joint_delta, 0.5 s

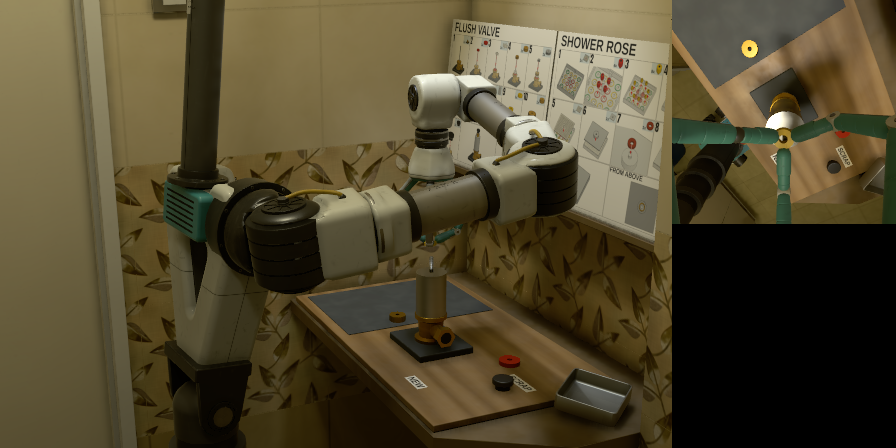R joints 104 15 -81 89 -83 101 -36, 489 70 189, 0 0 -100, 36 -93 0, 15, tips 0 -13 166, 13 7 166, -12 7 167. Torso joints 268. Camera -503 -1278 727, 49 83 -27, 86 -51 -2

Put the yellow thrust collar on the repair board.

R453372454323441442440485t500504498i493497496m507496497
